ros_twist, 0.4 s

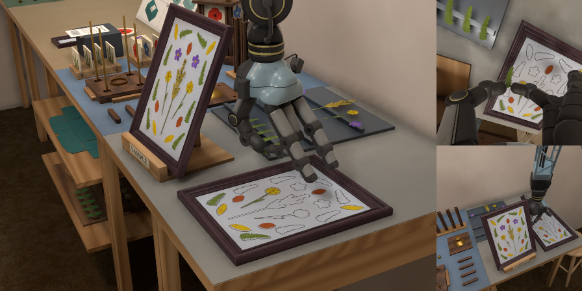R 668 -102 59, -1 0 -100, 43 -90 -1, 7, tips 0 -17 158, 30 118 163, 0 13 160, -30 117 163. Camera 252 -1013 560, 30 85 -44, 93 -36 -4

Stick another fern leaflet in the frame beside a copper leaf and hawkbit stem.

twist: {linear: {x: -0.137, y: -0.058, z: -0.053}, angular: {x: 0.00, y: 0.00, z: 0.00}}
gripper: {position: 0.006}
thumb: {thumb_x: 0.000, thumb_y: 0.000, thumb_z: 0.000}
index: {index_x: 0.000, index_y: 0.000, index_z: 0.000}
middle: {middle_x: 0.000, middle_y: 0.000, middle_z: 0.000}
ring: {ring_x: 0.000, ring_y: 0.000, ring_z: 0.000}
